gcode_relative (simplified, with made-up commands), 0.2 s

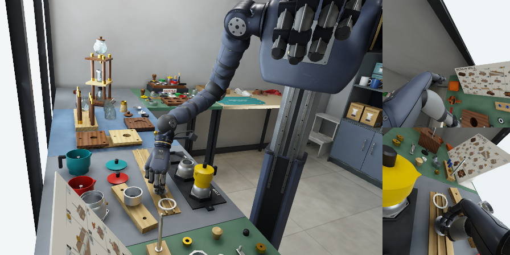R 325 -331 28, 0 0 -100, 92 40 0, 4, tips 15 37 125, 24 56 126, 6 55 125, -10 40 65, -22 39 59. L 630 39 536, 0 0 -100, -100 0 0, 96, tips 15 12 123, 21 -106 124, 4 -106 125, -13 -107 122, -28 -104 102. Base. Camera 949 86 538, -83 -43 -35, -50 86 11

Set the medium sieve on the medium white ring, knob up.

T1 G91 G1 X-3.5 Y0.4 Z15.6 A0.0 B0.0 C0.0 S0.0
T1 M100 (thumb) 0.4 1.8 -0.8
T1 M100 (index) -0.2 -1.2 -0.7
T1 M100 (middle) 0.0 -1.4 -0.9
T1 M100 (ring) 0.0 0.0 -0.9
T1 M100 (little) 0.5 0.5 -1.3
